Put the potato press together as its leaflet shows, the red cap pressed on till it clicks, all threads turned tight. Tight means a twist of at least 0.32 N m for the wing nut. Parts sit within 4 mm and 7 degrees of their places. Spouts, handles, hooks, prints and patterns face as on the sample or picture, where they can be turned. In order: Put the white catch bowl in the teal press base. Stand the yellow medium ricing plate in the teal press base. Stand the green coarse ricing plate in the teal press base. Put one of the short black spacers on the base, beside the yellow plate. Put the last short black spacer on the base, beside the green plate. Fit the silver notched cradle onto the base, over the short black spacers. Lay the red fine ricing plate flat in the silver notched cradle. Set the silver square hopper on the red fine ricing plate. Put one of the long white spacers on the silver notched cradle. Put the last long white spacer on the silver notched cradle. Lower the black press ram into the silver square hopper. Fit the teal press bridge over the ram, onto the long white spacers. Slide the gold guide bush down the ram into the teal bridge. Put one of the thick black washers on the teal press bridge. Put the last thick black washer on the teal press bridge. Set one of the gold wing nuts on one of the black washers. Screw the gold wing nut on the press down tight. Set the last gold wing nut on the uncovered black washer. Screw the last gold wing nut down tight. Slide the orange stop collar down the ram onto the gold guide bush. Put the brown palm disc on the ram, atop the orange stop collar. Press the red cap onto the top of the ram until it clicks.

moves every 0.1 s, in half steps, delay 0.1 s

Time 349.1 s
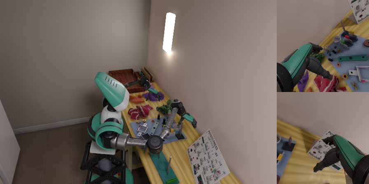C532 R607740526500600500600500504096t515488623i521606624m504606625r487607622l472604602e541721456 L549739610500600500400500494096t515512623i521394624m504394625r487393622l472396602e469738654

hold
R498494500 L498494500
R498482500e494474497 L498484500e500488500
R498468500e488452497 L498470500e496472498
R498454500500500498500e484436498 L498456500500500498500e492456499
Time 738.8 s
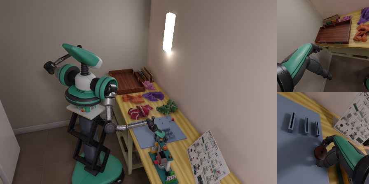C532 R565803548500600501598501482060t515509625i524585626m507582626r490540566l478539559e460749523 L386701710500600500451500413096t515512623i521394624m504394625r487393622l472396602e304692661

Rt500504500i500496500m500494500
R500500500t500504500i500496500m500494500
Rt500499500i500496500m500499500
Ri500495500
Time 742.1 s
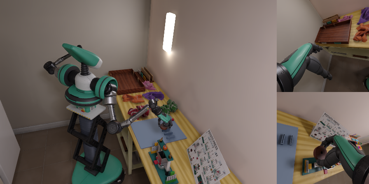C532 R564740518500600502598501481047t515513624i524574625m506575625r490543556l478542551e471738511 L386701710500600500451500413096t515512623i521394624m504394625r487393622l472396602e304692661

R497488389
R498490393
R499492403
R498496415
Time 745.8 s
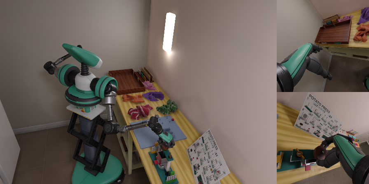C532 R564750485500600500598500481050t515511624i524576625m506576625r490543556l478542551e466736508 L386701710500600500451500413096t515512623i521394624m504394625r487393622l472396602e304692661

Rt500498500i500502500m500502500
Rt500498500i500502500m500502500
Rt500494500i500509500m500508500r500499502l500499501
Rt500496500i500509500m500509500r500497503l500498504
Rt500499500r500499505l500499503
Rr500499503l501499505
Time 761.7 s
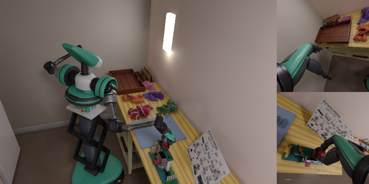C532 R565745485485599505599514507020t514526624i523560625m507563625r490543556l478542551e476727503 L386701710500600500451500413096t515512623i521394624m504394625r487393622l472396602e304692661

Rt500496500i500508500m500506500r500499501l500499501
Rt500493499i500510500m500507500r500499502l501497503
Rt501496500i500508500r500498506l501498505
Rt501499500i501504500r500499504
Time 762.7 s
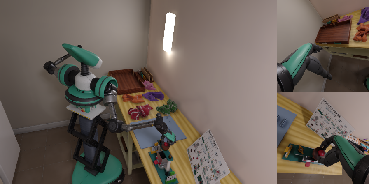C532 R565745485485599505599514507034t515522624i524571625m507571625r490541563l478539558e476727503 L386701710500600500451500413096t515512623i521394624m504394625r487393622l472396602e304692661

R500476500t500491500i500509500m499510500r500500502
R496452500t500486500i500514500m500514500l501500501
R478440499t500483500i500516500m500516500r500499501
R454442497t500483500i500517500m500517500r500499501
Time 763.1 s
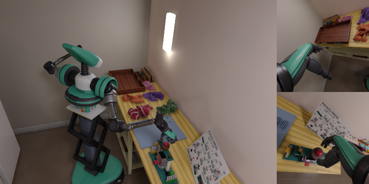C532 R563736485485599504599514507063t515508624i524586626m506586625r490541565l479539559e477725501 L387701710500600500451500413096t515512623i521394624m504394625r487393622l472396602e304692661

R426458493t500483500i500514501m500517501
R408476491t500485498i500512499m500515500
R400488491t500491498i500508498
R400490491e426512497
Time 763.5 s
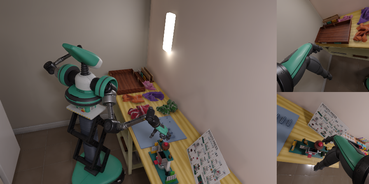C532 R548730483486599504599514507096t515489623i524601626m506604625r490540566l479539560e469727501 L386701710500600500451500413096t515512623i521394624m504394625r487393622l472396602e304692661

R408492491e420500493
R416492492e430496496
R430492494e440494499
R442494493e444488498
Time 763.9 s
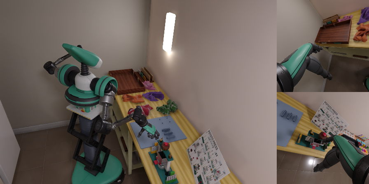C532 R528728482486599505599514507096t515488623i524602626m506606625r490540566l479539560e450728501 L386701710500600500451500413096t515512623i521394624m504394625r487393622l472396602e304692661

R456496495e458490499
R468496496
R484498498
hold
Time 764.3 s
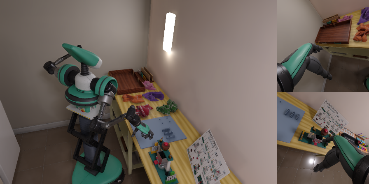C532 R520728481486599505599514507096t515488623i524602625m506606625r490540566l479539560e444727501 L386701710500600500451500413096t515512623i521394624m504394625r487393622l472396602e304692661

R500500500
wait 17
Ri500503499
hold
hold
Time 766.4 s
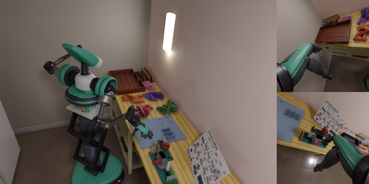C532 R520728481485599505599514508096t515488623i524603625m506606625r490540566l479539560e444727501 L386701710500600500451500413096t515512623i521394624m504394625r487393622l472396602e304692661

done
